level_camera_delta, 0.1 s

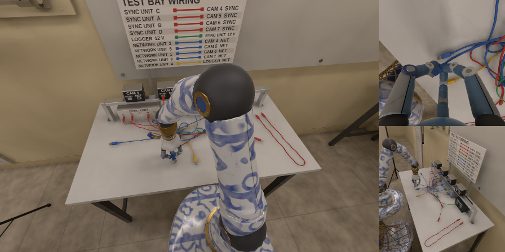R -80 651 372, 1 100 -2, 72 0 70, 7, tips 0 -16 146, 6 6 143, -6 8 144. Base. Head -8 50. Camera 1524, 0 77 64, 100 0 0

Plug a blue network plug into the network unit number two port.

R512498508502467502499t500521489i481487485m520484483 B500500500
